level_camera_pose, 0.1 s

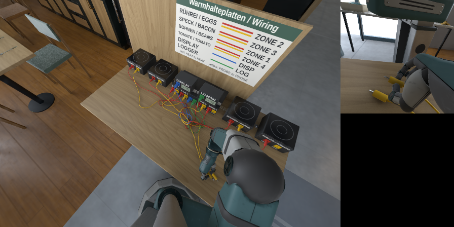R 206 751 29, 30 85 -44, -82 0 -57, 2, tips 17 35 105, 19 59 108, 6 45 62. Base. Head 108 62. Camera 1579, 0 88 47, 100 0 0
R551688257530585456418500443002t500500500i500500500m500500500 B500500500 E500500

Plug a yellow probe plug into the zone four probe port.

R551684260534582455415507447000t501507496i501492495
